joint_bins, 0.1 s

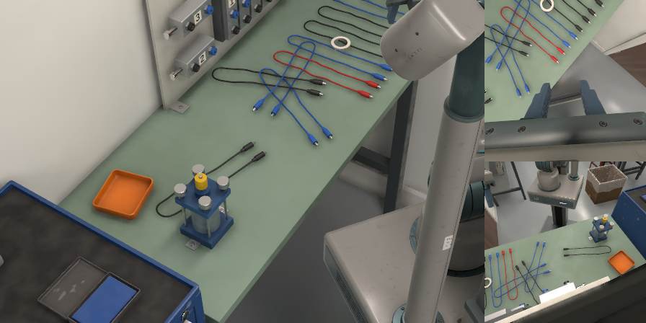R joints 4 4 -10 117 3 42 -7, 501 -104 283, 31 -5 -95, -17 -99 0, 42. Torso joints 514. Base. Camera -678 629 1336, 65 -20 -74, -34 -94 -5

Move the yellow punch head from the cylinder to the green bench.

120 124 135 131 120 132 148 97 128 128 128 128
